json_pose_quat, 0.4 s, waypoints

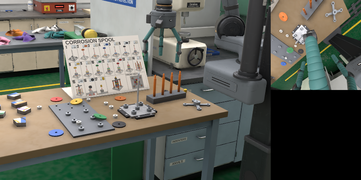R 366 221 1052, 0 0 -100, 0 -100 0, 128. Camera -833 996 1401, 83 -46 -32, -47 -88 3
{"arm": {"position": [0.366, 0.221, 1.052], "rotation": [0.000, -1.000, 0.000, 0.000], "gripper": 0.128}}

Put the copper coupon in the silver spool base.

{"arm": {"position": [0.386, 0.227, 1.042], "gripper": 0.091}}
